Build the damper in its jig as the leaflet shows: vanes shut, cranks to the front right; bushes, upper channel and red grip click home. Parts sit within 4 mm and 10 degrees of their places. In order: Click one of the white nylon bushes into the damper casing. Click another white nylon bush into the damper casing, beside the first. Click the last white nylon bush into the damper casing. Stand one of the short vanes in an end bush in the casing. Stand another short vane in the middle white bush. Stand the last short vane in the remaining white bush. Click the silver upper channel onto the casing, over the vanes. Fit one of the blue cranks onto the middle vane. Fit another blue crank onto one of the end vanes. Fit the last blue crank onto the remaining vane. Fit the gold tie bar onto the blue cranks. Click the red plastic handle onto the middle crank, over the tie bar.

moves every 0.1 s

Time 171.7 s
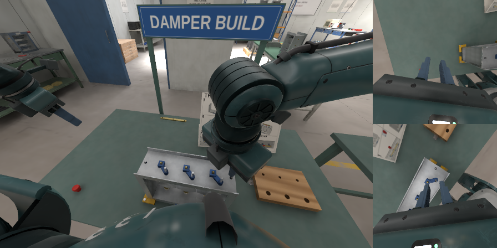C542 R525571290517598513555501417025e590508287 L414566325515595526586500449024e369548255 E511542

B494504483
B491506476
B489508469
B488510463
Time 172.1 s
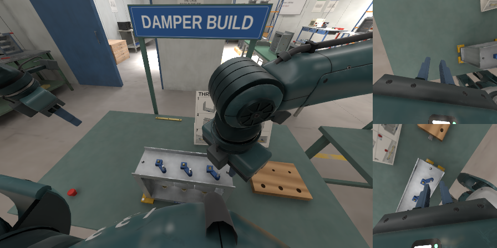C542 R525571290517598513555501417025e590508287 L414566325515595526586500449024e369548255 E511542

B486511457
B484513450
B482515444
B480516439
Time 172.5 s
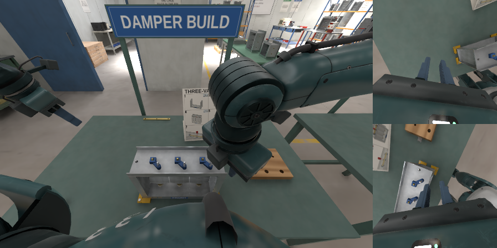C542 R525571290517598513555501417025e590508287 L414566325515595526586500449024e368548255 E511542

B478518434
B477519430
B476520426
B475521422
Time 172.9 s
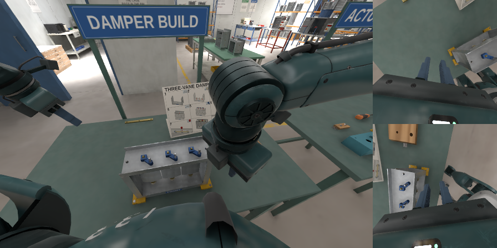C542 R525571290517598513555501417025e590508287 L414566325515595526586500449024e369548255 E511542

B474522419
B474523417
B473523415
B473524413
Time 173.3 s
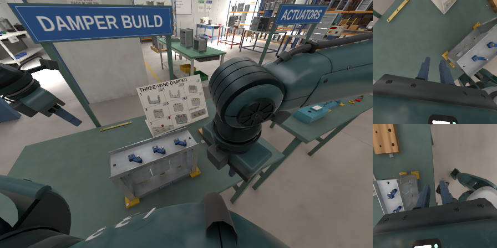C542 R525571290517598513555501417025e590508287 L414566325515595526586500449024e369548255 E511542

B472524413
B472524413
B473523414
B473523414
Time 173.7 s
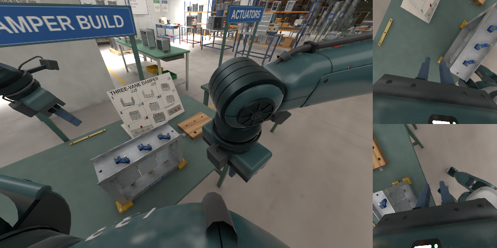C542 R525571290517598513555501417025e590508287 L414566325515595526586500449024e369548255 E511542

B474523416
B474522418
B475521422
B476520425
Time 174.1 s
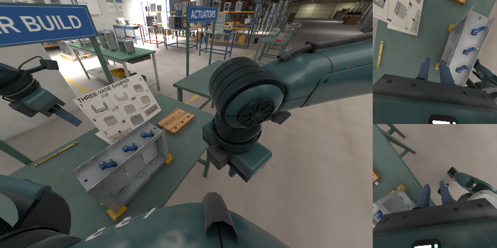C542 R525571290517598513555501417025e590508287 L414566325515595526586500449024e369548255 E511542

B477519428
B478518433
B479517438
B481515443
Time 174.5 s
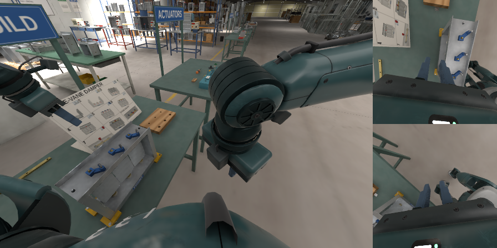C542 R525571290517598513555501417025e590508287 L414566325515595526586500449024e369548255 E511542

B484513448
B486512455
B487510461
B489509467
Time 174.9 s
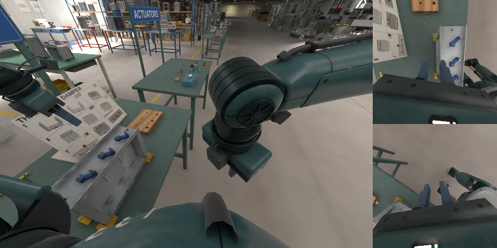C542 R525571290517598513555501417025e590508287 L414566325515595526586500449024e369548255 E511542

B491507474
B494505481
B496502489
B498501495
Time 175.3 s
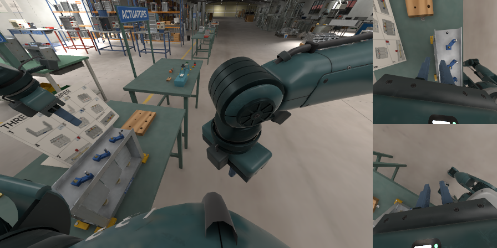C542 R525571290517598513555501417025e590508287 L414566325515595526586500449024e369548255 E511542

hold
hold
hold
hold
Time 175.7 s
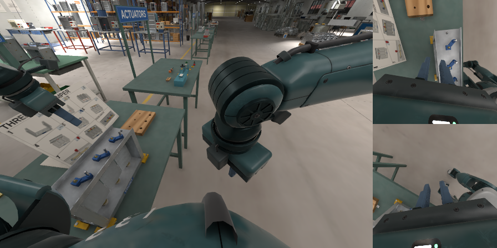C542 R525571290517598513555501417025e590508287 L414566325516595526586500449024e369548255 E511542

hold
E508500
E532500
E563500
E586500
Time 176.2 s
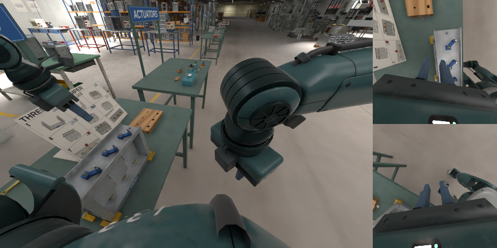C542 R531571287518598511546501411025e596508277 L424566334518595525581500441024e372548268 E517542

E589500
E569500
hold
hold
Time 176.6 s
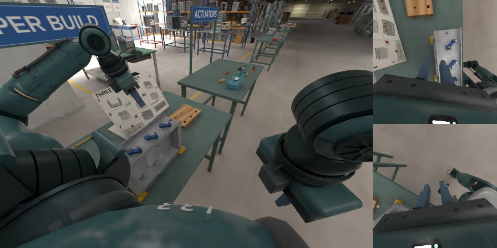C542 R547571275521598505517501401025e606508245 L460566352525595518558500419024e390548307 E535542

hold
hold
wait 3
R500501500
R500504500e500504500 L500499500e501502502
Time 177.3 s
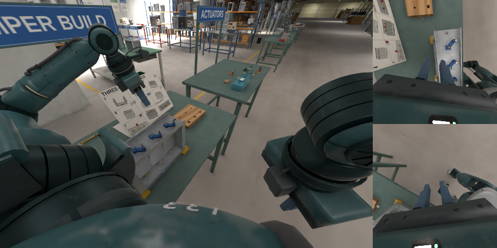C542 R548571274521598504514501401025e606508243 L463566353525595517556500417024e392548309 E536542

R500508500e500508500 Le502505503
R500512500e500512500 Le502507505
R500514500e500515500 Le503509506
R500517500e500518500 Le504510507
